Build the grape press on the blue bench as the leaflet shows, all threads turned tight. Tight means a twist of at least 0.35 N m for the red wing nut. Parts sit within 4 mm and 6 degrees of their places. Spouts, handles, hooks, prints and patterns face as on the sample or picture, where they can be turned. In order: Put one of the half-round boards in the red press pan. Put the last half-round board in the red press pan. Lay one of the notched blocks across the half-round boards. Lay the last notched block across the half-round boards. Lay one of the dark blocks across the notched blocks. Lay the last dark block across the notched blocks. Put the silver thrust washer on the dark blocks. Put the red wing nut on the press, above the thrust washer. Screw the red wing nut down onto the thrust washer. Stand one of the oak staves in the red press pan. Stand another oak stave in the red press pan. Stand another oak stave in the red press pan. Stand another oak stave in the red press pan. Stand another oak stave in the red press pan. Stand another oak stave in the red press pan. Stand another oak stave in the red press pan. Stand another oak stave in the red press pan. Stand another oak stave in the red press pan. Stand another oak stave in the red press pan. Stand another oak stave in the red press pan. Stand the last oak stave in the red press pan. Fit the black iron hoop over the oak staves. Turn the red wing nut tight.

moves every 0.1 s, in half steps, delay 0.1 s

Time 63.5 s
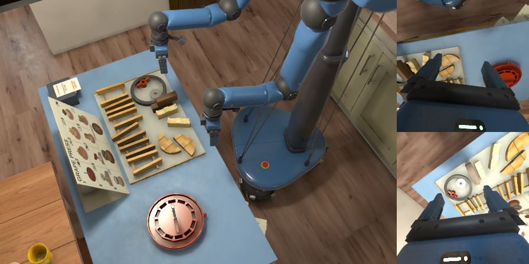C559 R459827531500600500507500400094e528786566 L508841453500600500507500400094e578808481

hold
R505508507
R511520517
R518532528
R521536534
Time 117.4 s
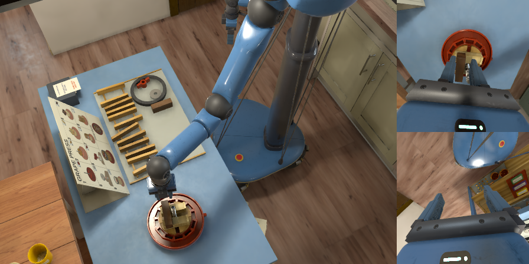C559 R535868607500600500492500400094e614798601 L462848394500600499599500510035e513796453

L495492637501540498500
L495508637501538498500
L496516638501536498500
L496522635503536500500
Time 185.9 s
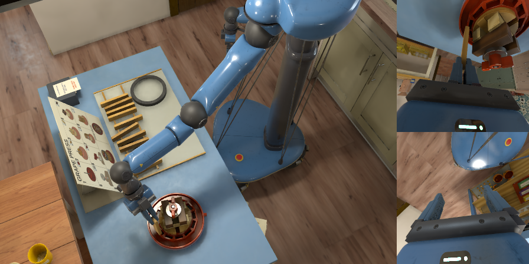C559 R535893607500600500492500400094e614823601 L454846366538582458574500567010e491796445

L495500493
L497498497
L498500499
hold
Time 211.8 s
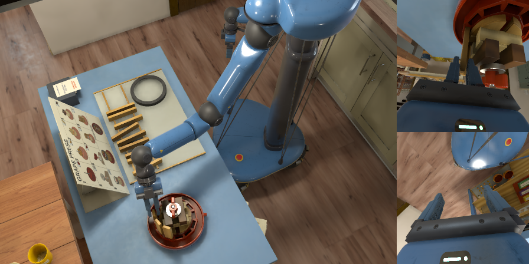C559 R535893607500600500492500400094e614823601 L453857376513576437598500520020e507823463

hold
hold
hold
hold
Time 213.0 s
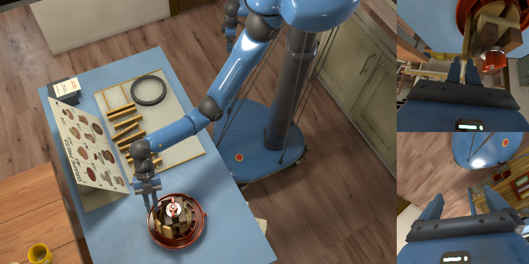C559 R535881607500600500492500400094e614813601 L453846376513576436598500520017e507813463

R500462500e500460500 L500462500e500460500
R500462500e500460500 L500462500e500460500
R500462500e500460500 L500460500e500460500
R500460500e500458500 L500458500e500460500
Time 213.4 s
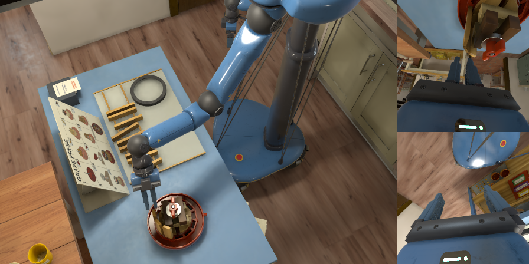C559 R535873607500600500492500400094e614805601 L452837376513576437598500520017e507804463

R500458500e500458500 L502458501e500460500
R500464500e500458500 L502464501e502460501
R500476500e500464500 L500476500e502464501
hold
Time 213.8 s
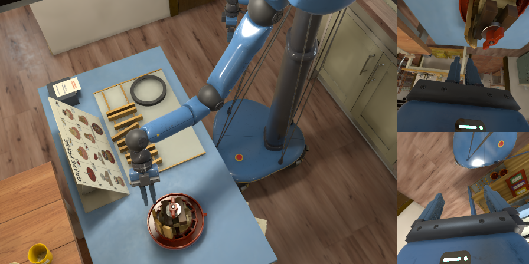C559 R535864607500600500492500400094e614795601 L453828376513576436598500520017e507795463

R500498500
R500498500
hold
hold
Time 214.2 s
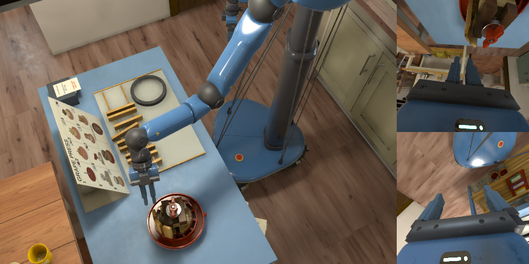C559 R535863607500600500492500400094e614793601 L453827376513576437598500520017e507793463

L499500504
L498502512501502498500
L493508530505508497500
L486516554509514495500
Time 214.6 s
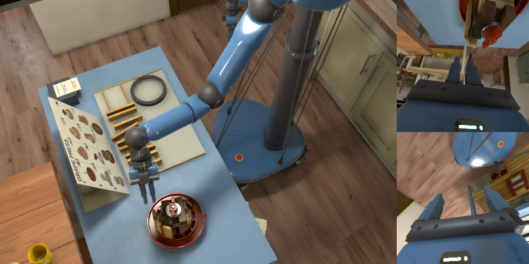C559 R535863607500600500492500400094e614793601 L452828378513577437598499519017e507793464

L479528590515522492500
L472536617516530490500
L469540630516532490500
L468540632518532491500
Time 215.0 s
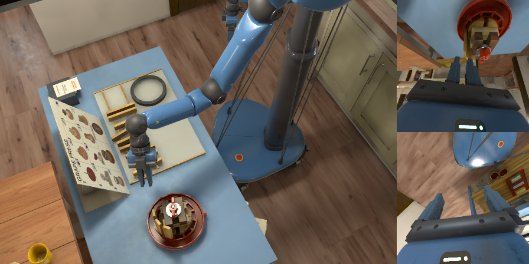C559 R535863607500600500492500400094e614793601 L447834399506582444600492500017e510798472

L468540632518530491500
L467542629515530492500
L467542629514532493500
L468542632515532494500
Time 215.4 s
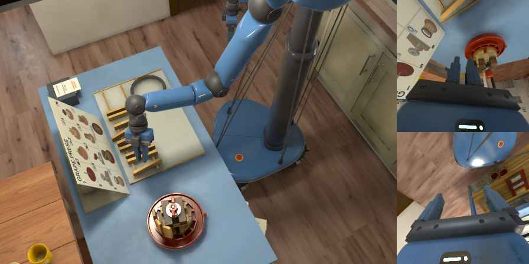C559 R535863607500600500492500400094e614793601 L440843428500588453596487475017e513803483

L468540632514530496500
L469542630514530496500
L469542630513532497500
L466542631513534497500
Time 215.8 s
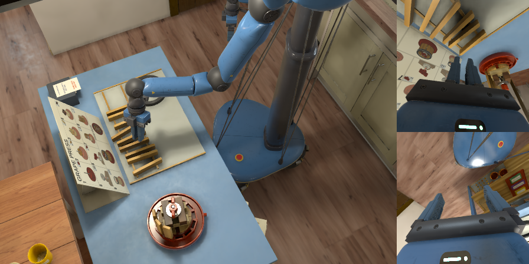C559 R535863607500600500492500400094e614793601 L433852457493592462587487452017e516805491

L466542631513534497500
L466542631511534499500
L469542630513534500500
L469542628512536502500
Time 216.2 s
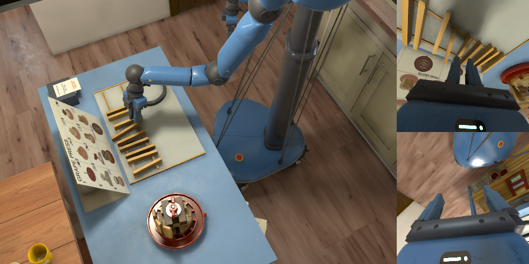C559 R535863607500600500492500400094e614793601 L426862486486595473571490430017e514805498

L469542620510538503500
L474540606510536503500
L477530580509528502500
L482524556506522502500
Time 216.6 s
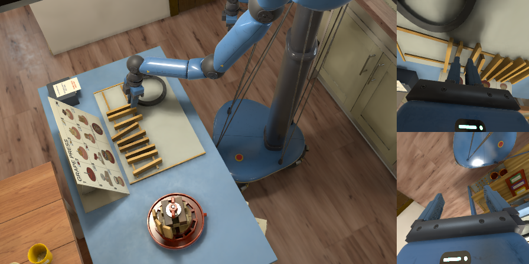C559 R535863607500600500492500400094e614793601 L420871511479597484550497414017e511803505

L487518534505516504500
L495514519503510503500
L498510509502506501500
hold
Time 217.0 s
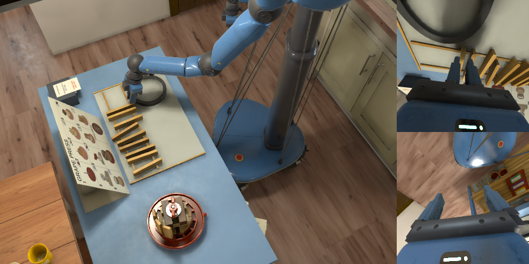C559 R535863607500600500492500400094e614793601 L418875517476597489541499409017e508801507

L500502500
hold
hold
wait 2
L500508500
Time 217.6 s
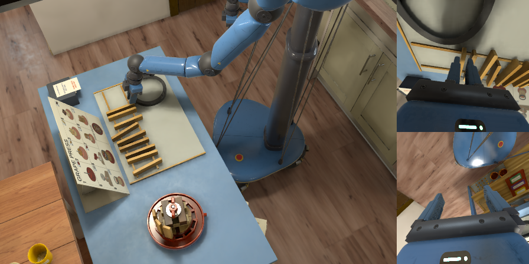C559 R535863607500600500492500400094e614793601 L418876518476597489540500409017e508801507

L500518500
L500528500
L498536499
L500536500
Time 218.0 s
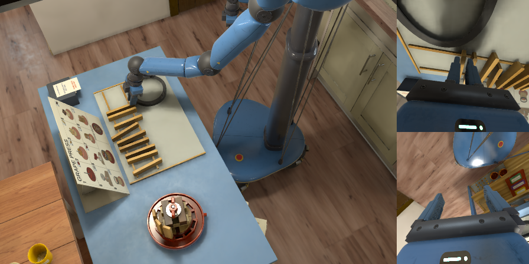C559 R535863607500600500492500400094e614793601 L418879518476597489540500409017e507801507

L500530500500500500483
L500520500
L500512500
hold
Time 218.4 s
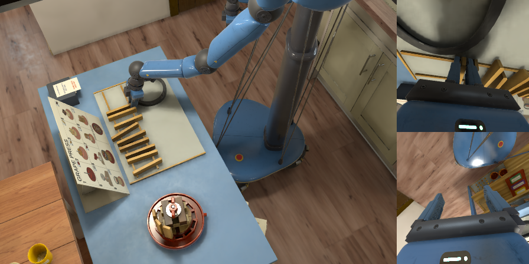C559 R535863607500600500492500400094e614793601 L418886518476597489540500409017e504799508

hold
hold
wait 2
L501492498
L501480498
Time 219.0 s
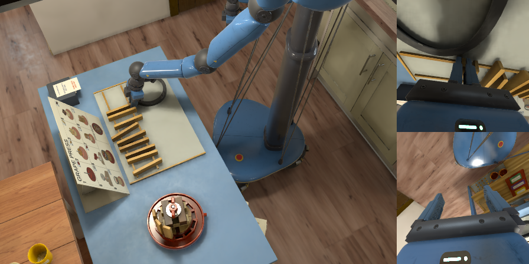C559 R535863607500600500492500400094e614793601 L418887518476597489540500409010e504799508

L500454497
L502428491497502500500
L509406468487516500500
L513396441477530499500
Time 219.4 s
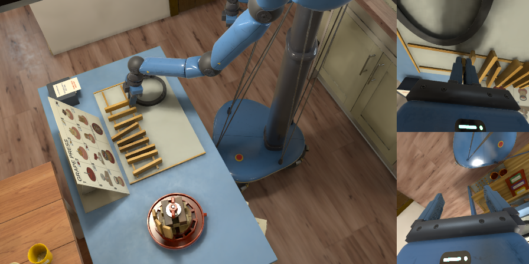C559 R535863607500600500492500400094e614793601 L418875516476596488538498408010e508801507

L521406416467540496500
L526426397458546494500
L528444383455550491500
L529454378455550488500
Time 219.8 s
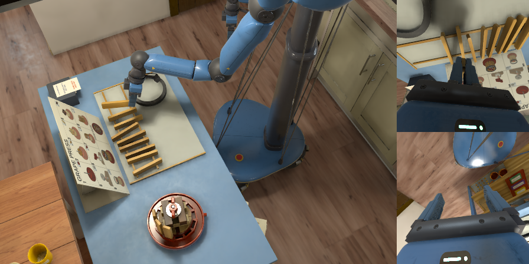C559 R535863607500600500492500400094e614793601 L423856497472592472508473404010e517806503

L529464375456548484500
L530470374454546483500
L531474372454544480500
L531476372453542479500
